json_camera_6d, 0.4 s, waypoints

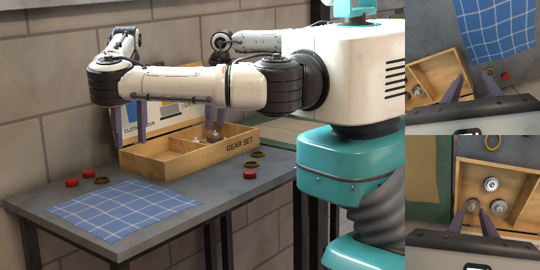R 37 -34 1690, -8 92 38, -69 23 -69, 41. L -184 15 1410, 0 94 34, -80 20 -56, 56. Base. Camera 486, -5 -96 -27
{"right": {"position": [0.037, -0.034, 1.690], "rotation": [0.723, 0.317, -0.614, -0.686, 0.229, -0.690], "gripper": 0.041}, "left": {"position": [-0.184, 0.015, 1.410], "rotation": [0.594, 0.276, -0.756, -0.804, 0.198, -0.560], "gripper": 0.056}, "base": [0.000, 0.000, 0.000]}

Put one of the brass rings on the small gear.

{"right": {"position": [0.073, -0.059, 1.636], "rotation": [0.720, 0.312, -0.620, -0.691, 0.230, -0.686], "gripper": 0.055}, "left": {"position": [-0.184, 0.014, 1.410], "rotation": [0.599, 0.274, -0.753, -0.801, 0.200, -0.564], "gripper": 0.056}, "base": [-0.001, 0.000, 0.000]}
